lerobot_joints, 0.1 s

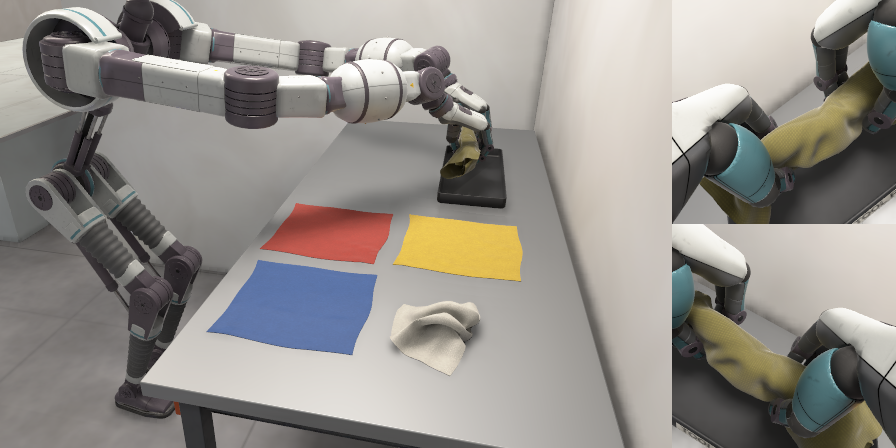R joints 114 10 -88 56 63 -47 49, 1016 113 941, 7 22 -97, 98 15 11, 16, tips 23 41 152, 29 80 154, 6 75 153. L joints 106 35 -70 65 64 -54 20, 1016 231 944, 9 -7 -99, -98 19 -10, 0, tips 22 -50 150, 29 -71 153, 6 -70 153. Torso joints 404. Base. Camera 1013 -1356 1435, -22 87 -44, 97 24 0
{"right_j1.pos": 114.4, "right_j2.pos": 10.5, "right_j3.pos": -88.3, "right_j4.pos": 55.9, "right_j5.pos": 63.3, "right_j6.pos": -47.4, "right_j7.pos": 49.2, "right_grip.pos": 14, "right_thumb_x.pos": 23.2, "right_thumb_y.pos": 40.7, "right_thumb_z.pos": 152.0, "right_index_x.pos": 29.3, "right_index_y.pos": 79.7, "right_index_z.pos": 154.2, "right_middle_x.pos": 5.6, "right_middle_y.pos": 74.8, "right_middle_z.pos": 153.1, "left_j1.pos": 105.7, "left_j2.pos": 35.4, "left_j3.pos": -69.9, "left_j4.pos": 65.5, "left_j5.pos": 63.9, "left_j6.pos": -53.8, "left_j7.pos": 20.4, "left_grip.pos": 0, "left_thumb_x.pos": 22.1, "left_thumb_y.pos": -50.3, "left_thumb_z.pos": 150.5, "left_index_x.pos": 29.2, "left_index_y.pos": -70.7, "left_index_z.pos": 153.3, "left_middle_x.pos": 5.9, "left_middle_y.pos": -70.3, "left_middle_z.pos": 152.7, "t1.pos": 403.7, "forward.pos": 0.0, "left.pos": 0.0, "turn_left.pos": 0.0}

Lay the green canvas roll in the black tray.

{"right_j1.pos": 113.9, "right_j2.pos": 9.2, "right_j3.pos": -87.8, "right_j4.pos": 52.5, "right_j5.pos": 64.0, "right_j6.pos": -46.1, "right_j7.pos": 46.6, "right_grip.pos": 1, "right_thumb_x.pos": 22.6, "right_thumb_y.pos": 50.0, "right_thumb_z.pos": 150.1, "right_index_x.pos": 29.4, "right_index_y.pos": 70.1, "right_index_z.pos": 151.9, "right_middle_x.pos": 5.6, "right_middle_y.pos": 74.7, "right_middle_z.pos": 153.1, "left_j1.pos": 105.7, "left_j2.pos": 33.7, "left_j3.pos": -69.8, "left_j4.pos": 62.3, "left_j5.pos": 64.1, "left_j6.pos": -52.9, "left_j7.pos": 18.7, "left_grip.pos": 0, "left_thumb_x.pos": 22.5, "left_thumb_y.pos": -55.8, "left_thumb_z.pos": 148.8, "left_index_x.pos": 29.1, "left_index_y.pos": -65.2, "left_index_z.pos": 151.5, "left_middle_x.pos": 5.9, "left_middle_y.pos": -69.8, "left_middle_z.pos": 152.1, "t1.pos": 403.8, "forward.pos": -0.1, "left.pos": 0.2, "turn_left.pos": 0.0}
